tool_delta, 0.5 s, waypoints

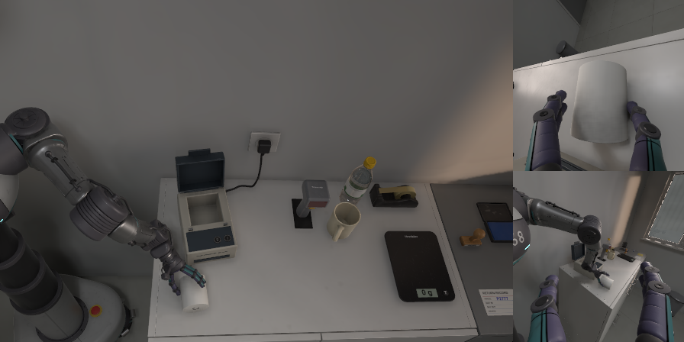R -399 795 223, 78 7 63, 62 -28 -73, 83, tips 0 -50 96, 8 49 97, -8 49 97. L -40 1101 386, 57 65 -50, -80 57 -16, 66, tips 0 37 100, 8 -40 100, -8 -40 100. Camera 1159, 10 82 57, 99 -12 0

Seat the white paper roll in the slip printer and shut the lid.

R500500500 L498503518500500500518t500512496i500492497m500490496
